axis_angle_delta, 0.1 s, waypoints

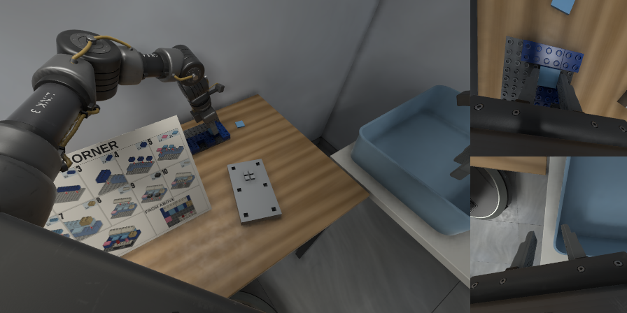R 547 -360 242, 0 0 -100, 93 -36 0, 42. L 672 289 44, 17 -15 -97, -66 -75 0, 31. Base. Head 18 52. Camera 119 22 645, 59 19 -79, 31 -95 0

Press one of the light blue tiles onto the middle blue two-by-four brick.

right position: 0.2 0.1 -0.1; rotation: 0.35 -0.25 -0.90 0.4
left position: -0.1 0.0 -0.8; rotation: 0.81 0.26 -0.52 0.5; gripper: 0.1
